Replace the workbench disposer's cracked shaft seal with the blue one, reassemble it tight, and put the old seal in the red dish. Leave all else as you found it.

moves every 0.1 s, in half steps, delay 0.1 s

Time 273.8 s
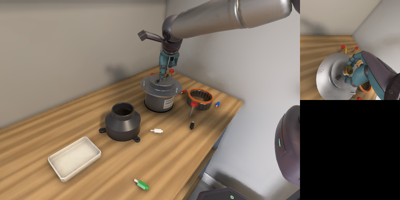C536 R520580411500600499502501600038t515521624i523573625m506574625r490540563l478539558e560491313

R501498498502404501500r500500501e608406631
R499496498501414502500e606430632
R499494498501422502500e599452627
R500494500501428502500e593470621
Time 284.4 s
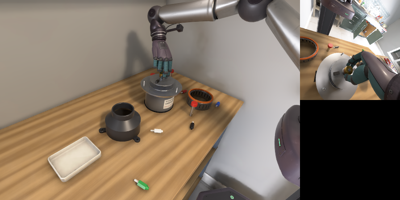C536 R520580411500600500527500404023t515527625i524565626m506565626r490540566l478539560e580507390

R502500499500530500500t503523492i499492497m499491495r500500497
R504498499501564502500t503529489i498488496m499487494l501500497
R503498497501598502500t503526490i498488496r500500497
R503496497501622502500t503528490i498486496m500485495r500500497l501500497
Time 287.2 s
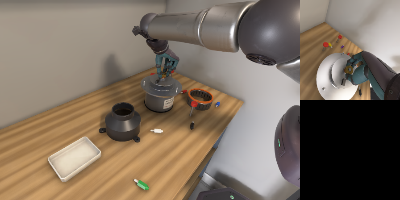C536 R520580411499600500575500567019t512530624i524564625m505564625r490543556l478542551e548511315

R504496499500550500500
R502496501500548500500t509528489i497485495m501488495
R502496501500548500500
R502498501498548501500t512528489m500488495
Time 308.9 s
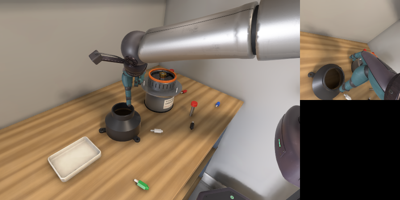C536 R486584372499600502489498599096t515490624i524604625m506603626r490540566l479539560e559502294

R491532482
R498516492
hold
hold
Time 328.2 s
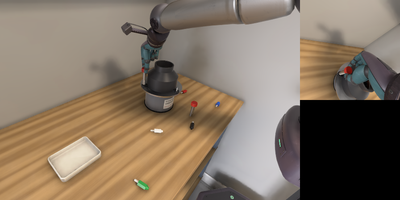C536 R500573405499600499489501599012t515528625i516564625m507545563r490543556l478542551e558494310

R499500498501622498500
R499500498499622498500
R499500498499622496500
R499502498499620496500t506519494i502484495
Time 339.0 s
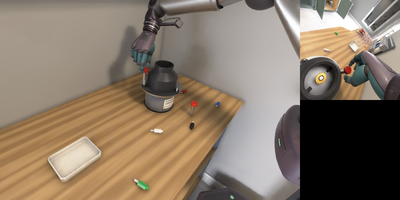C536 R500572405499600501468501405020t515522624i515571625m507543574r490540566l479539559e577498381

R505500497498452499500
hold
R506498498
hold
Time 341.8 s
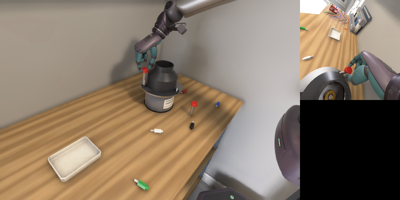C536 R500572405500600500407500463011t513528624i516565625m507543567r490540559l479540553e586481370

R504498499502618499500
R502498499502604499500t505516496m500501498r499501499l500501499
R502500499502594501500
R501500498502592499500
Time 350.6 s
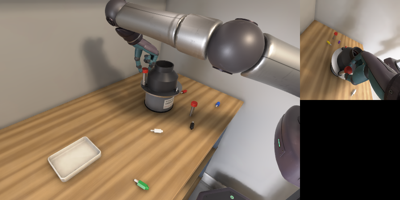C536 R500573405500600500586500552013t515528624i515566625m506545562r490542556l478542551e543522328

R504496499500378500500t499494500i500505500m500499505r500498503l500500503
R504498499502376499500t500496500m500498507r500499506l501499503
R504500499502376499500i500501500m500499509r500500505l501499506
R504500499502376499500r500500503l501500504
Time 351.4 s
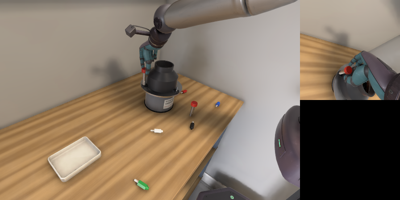C536 R501573405501600499457502590021t515522624i515572625m506544573r490540563l478540558e563487317

R499494498501404504500r500500502l500500501e595436651
R500492500501406504500r500500502
R500492500501400502500
R500490500499392502500l501499501
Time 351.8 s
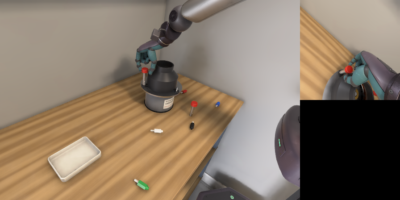C536 R501574405501600500414501550021t515522624i515572625m507543574r490540565l478540559e579474343

R500492500499384502500
R501494502497378503500
R501494502497376503500
R502496501497376503500e471580586
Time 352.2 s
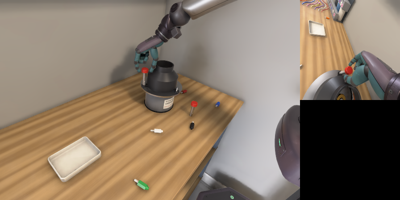C536 R500573405501600501401501484021t515522624i515572625m507543574r490540566l479539560e587477365

R504496501499376502500
R504498501498376501500
R504498501498376499500
R504500501498376499500
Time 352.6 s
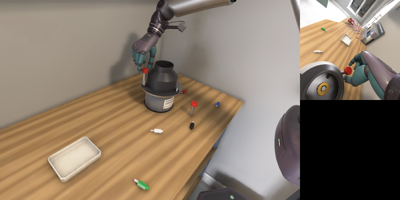C536 R500572405499600501440501420021t515522624i515572625m507543574r490540566l479539560e580492378

R504498499498406499500
R504498499499448498500
hold
R506498498
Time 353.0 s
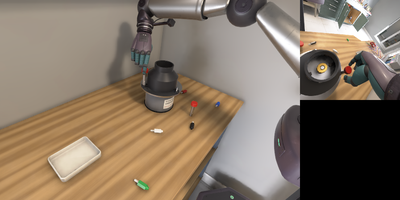C536 R500573405500600500496500400021t515522624i515572625m507543574r490540566l479539560e569510382

hold
hold
Rt500502500i500498500
R502498499500502500500t500512500i500488500
R502498499500504500500
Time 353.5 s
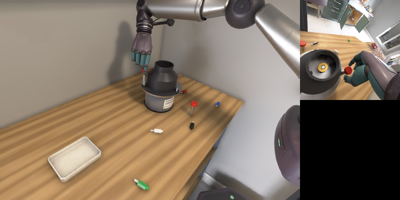C536 R500573405500600500497500400019t515523624i516571625m507543574r490540566l479539560e568511382

R502498499500506500500t500503499i500497499
R502500499500514500500t501508497i501493497m500500498r500500498l500500498
R502500499501528502500t502515495i503486495m500500497r500500497
R502498499501560502500t502520494i503482494l501500497
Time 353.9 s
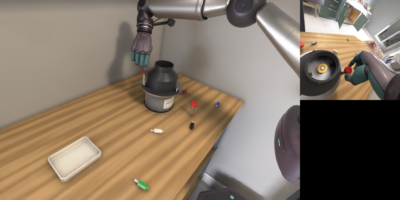C536 R500573405500600500491500400012t515528624i515565625m507543574r490540565l479539559e569510382

R504496499501592502500m500500497r500500497l501501497e562402484
R504496499498614501500m500500497r500500497
R504496499499622502500m500500497r500500497l500500498
R502498499501622502500t503519494m500500497r500500497l500500498
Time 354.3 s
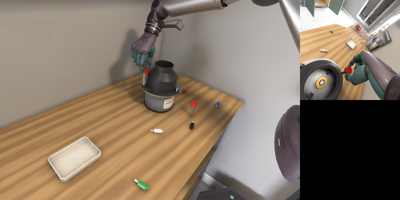C536 R500573405500600500440500420011t514528624i517565625m507543570r490540562l479540556e579495380

R504496499501622502500
R501498498500622500500t504519494m500500497r500501497l500501498
R501498498500622500500e503440398
R501498498502616499500m500500497l500501498
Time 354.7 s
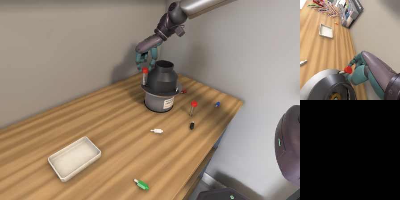C536 R500573405500600499401500483010t514529624i516565625m507544566r490540559l479540553e587479368

R501498498502610499500
R501498498502602499500i502482494m500501498r500501499l500501498
R501498498502596499500
R501498498502592499500
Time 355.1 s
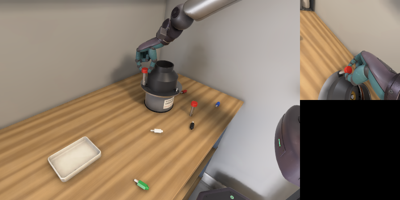C536 R500573405500600499413501549010t515529624i516565625m507544564r490541557l478541551e582473348

R501498498502596499500t504518495m500501499r499501499e397570334
R499496498502600499500
R499496498504608499500
R499494498503614497500
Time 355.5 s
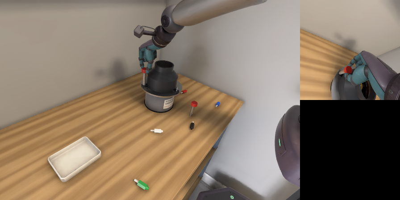C536 R501573405499600498456501590011t515529624i516565625m507545563r490542556l478541551e567482321

R499494496503604497500
R499496498503582497500
R499496498501562498500
R499496498501552498500
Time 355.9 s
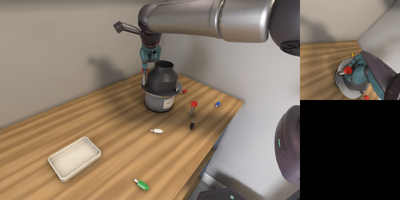C536 R500573405499600500514500599011t513528624i516564625m507545563r490542556l478541551e553504307

R499496498499548498500t507519494r500501499
R501496498500548500500
R501496498500548500500
R502496499500548500500e478540537
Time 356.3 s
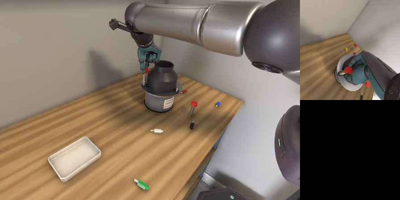C536 R500573405499600500543500590011t513529624i517565625m507545563r490543556l478541551e548512310

R502496499499548498500
R502496499499548498500t509519494i501483494
R504498499500548500500
R504498499498548501500
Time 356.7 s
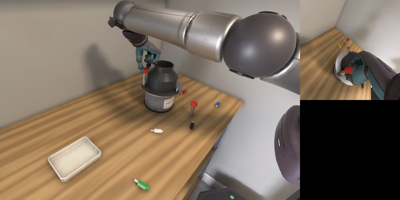C536 R500573405500600501568499574011t513529624i517565625m507545563r490543556l478541551e545518317

R504498499498548501500
R504498499498548501500
R504498499500538500500
R504498499500522500500t511519494
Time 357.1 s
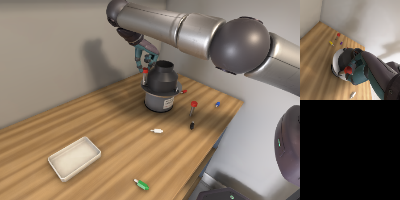C536 R500573405500600500586500551011t513529624i516565625m507545563r490543556l478541551e543522327

hold
hold
Rt508518495i502484495
Rt502509498i501492498
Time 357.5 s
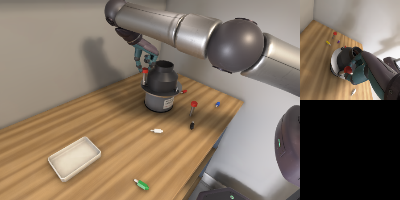C536 R500573405500600501589500546011t517529624i515565625m507545563r490543556l478541551e543523330

R501498502500498500500t498500500i500501500
R501498502500496500500t498497500i500502500
R502498501500488500500t499495500i500504500
R502498501499462502500
R504498499498436501500e510476419
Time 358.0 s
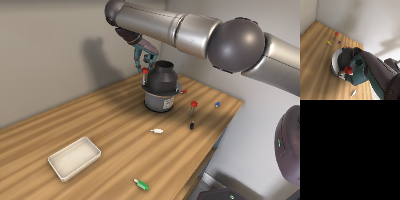C536 R500573405500600500587500550016t515526624i515569625m507545563r490543556l478541551e543522330

R503498497500416500500t500498500m500499504r500499504l500499503
R504496499502410499500t500498500i500501500m500498507
R504498501502408499500m500498508r500498507l501498506
R504498501502412499500m500500507l500499504
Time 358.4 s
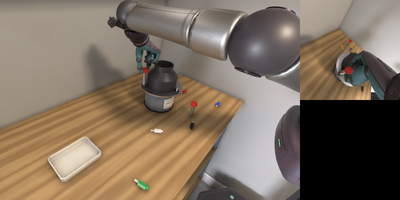C536 R500573405500600500552501585019t515523624i515570625m507544568r490542559l478540553e546516315

R504498501502438499500i500501500r500500504l500500502
R504498499m500500503r500500502l500500502
Rr500500502
hold
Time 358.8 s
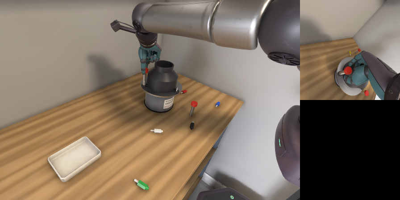C536 R500572405500600500520500598020t515522624i515571625m507543573r490541564l478540557e551508308

Rr500500502l501500502
Rr500499501
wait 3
R505498503
hold
hold
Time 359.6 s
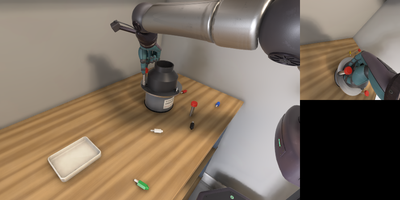C536 R500572405500600500520500598020t515522624i515572625m507543574r490540566l479539559e551507307

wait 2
R502500499t500511500i500489500
hold
R502498499500502500500t500508500i500492500
R502498499500504500500t501505498i501496498
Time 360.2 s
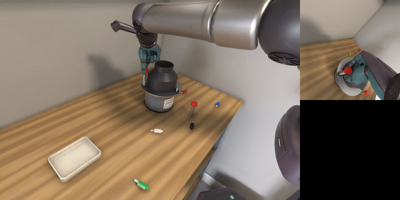C536 R500573405500600500520500598012t514527625i515566626m507543574r490540566l479539559e551507308

R502500499500506500500t502513495i502487495m500500497r500500497l500500498
R502498499501506502500t503522492i504479491
R502498499501512502500m500500497r500500497l501500497e492516502
R502496499501520502500t503523493i504478492m500500497r500500497
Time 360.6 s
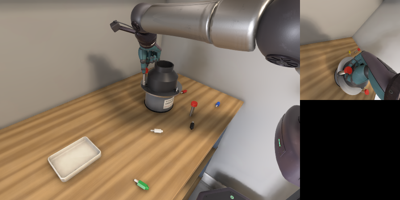C536 R500573405500600500524500597010t515529624i516565625m507543572r490540564l479539558e550508308

R502496499500532500500m500500497r500500497l501501498
R502496499500540500500i502478492m500500497l500500498
R502498501500546500500m500500497r500500497l500500498
R502498501498548501500
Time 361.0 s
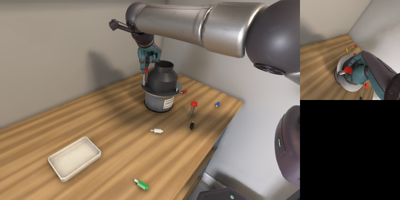C536 R500573405500600501540499592009t513530624i518565625m507543568r490540561l479540555e548513310

R504498499498548501500t508521493m500500497r500501497l500501498
R506496498498548501500
R506496498500548500500t513522493i502479493m500501497l500501498
R503498497500550500500
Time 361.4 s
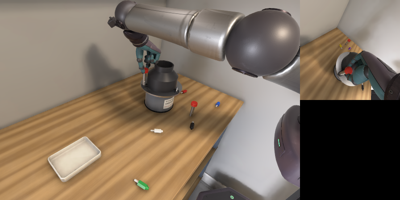C536 R500573405500600500564500576009t508530623i517564625m507543565r490540558l478541553e545517317

R503498497500554500500t515522492r500501499l500501498
R500498500498552501500
R501498502498538501500
Rt515521493i501478491m500501499r499502499
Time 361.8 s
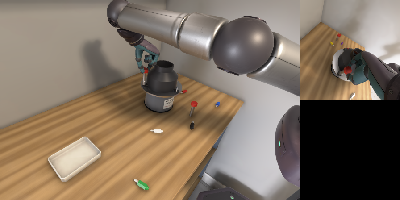C536 R501573405500600501585499553008t508531623i518565625m507544563r490541557l478542551e543522327

hold
Rt516520493i502478492
hold
Rt513516495i502485495
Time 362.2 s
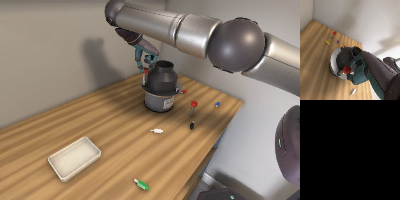C536 R501573404501600500589499545008t509532623i515564625m507545562r490543556l478542551e543523330

Rt505505499i501495499
Rt500499500i500501500
Rt500497500i500503500
Rt500495500i500504500
Rt504489501i500509500m500499505r500498504l500498504
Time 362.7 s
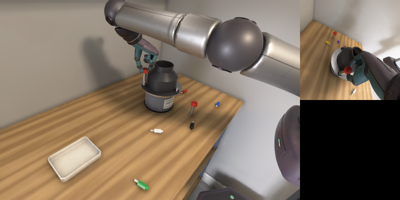C536 R500573405500600500589499545013t508529623i515567625m507545562r490543556l478542551e543522331

Rt506489501m500498507r500499504l500499503
Rt505494501i500504500m500499508r500498507l501498506
Rt503499500m499499507
Rt502501500r500500504l500500503
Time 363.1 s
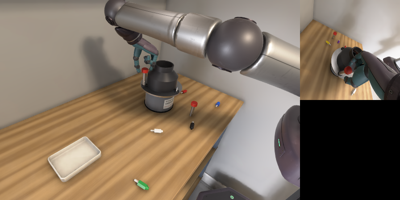C536 R500572405500600500589500545025t513519624i515575625m507543569r490541560l478540554e543522331

R502494499m500500503r500500502l500500502
R502474499r500500502
R504448501m500501501e504486509
R507416504501496502500r500500502l501500501e507474511
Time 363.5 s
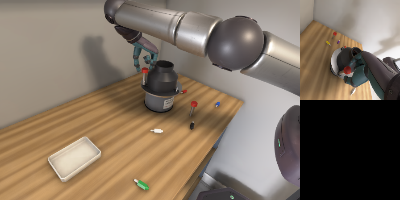C536 R500570405500600500589500545024t515520624i515575625m507543573r490541565l478539558e543522331

R512404513501488502500l501500501
R528432542501458502500
R548476574500426500500
R565510599499400498500
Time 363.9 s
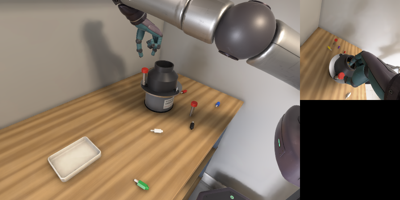C536 R502557409499600500581501558024t515520624i515575625m506544574r490541566l479539559e545516331

R571524608501390498500
R574536609502388499500
R572544610502390501500e549412529
R571556606502392501500
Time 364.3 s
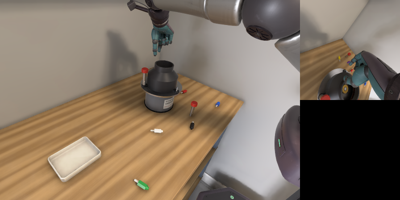C536 R514561428500600498528502596024t515520624i515575625m506544574r490541566l479539559e551503323

R567564600502398501500
R560564590504408501500
R552556580504420501500
R545552571502426501500
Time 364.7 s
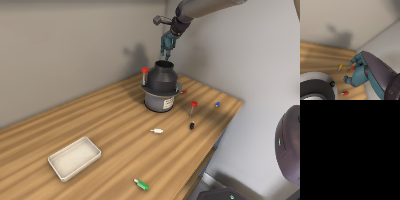C536 R525573446501600499468501595024t515520624i515575625m506544574r490541566l479539559e563487342

R545550569501428502500
R545548571501426504500
R547550577501424504500e609538651
R551556584501416504500e601572650
